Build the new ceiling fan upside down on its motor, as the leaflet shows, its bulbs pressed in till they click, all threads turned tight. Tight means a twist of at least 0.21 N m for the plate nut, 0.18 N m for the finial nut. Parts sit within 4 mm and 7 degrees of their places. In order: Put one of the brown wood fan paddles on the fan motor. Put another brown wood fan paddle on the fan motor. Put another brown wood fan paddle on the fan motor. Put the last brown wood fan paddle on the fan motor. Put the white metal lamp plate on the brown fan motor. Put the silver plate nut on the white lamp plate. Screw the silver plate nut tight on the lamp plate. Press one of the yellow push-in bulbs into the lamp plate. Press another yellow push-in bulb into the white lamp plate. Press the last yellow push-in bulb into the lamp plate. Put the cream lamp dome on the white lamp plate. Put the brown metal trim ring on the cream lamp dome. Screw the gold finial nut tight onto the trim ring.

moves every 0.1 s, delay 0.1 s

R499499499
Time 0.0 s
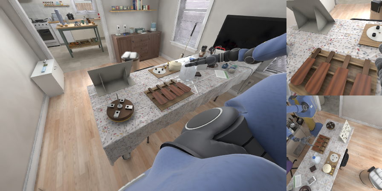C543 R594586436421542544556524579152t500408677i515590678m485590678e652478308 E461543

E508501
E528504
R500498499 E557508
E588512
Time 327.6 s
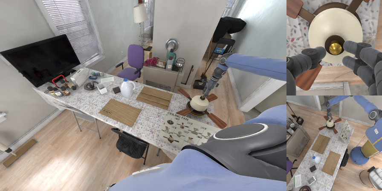C546 R650668418500600501552500585030t500473676i515525678m485527678e676552317 E477546

R499469486510488499500t500480500i500520500m500519500e510455471
R499472479515483498500t500475500i500525500m500525500e512443457
R499477474517481497500t500476500i500524500m500524500e510446452
R498481474518480496500e506450452
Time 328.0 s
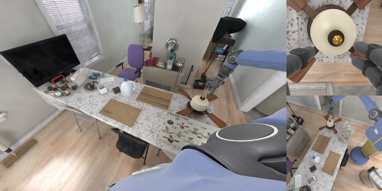C546 R650656413502599517534484592077t500449676i515549678m485548678e680533305 E477546

R498483475518480495500e503453452
R498485478516482494500
R499486481513485494500
R499490486509490496500
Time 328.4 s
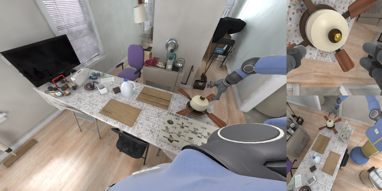C546 R649649404503591541506459591099t500438676i515560678m485560678e682513286 E477546

R499493491506494498500
R499496496503497499500
hold
R499499499
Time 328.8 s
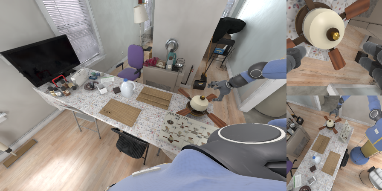C546 R650647401502588548497452588100t500438676i515560678m485560678e681507278 E477546

hold
hold
hold
hold
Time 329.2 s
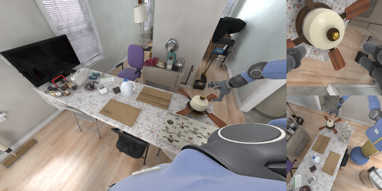C546 R649647401502588548497452588100t500438676i515560678m485560678e681507278 E477546

hold
hold
hold
hold
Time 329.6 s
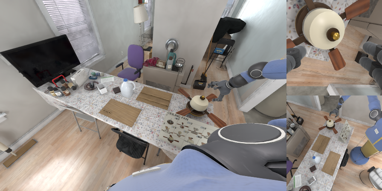C546 R649647401502588548497453588100t500438676i515560678m485560678e681507278 E477546

done
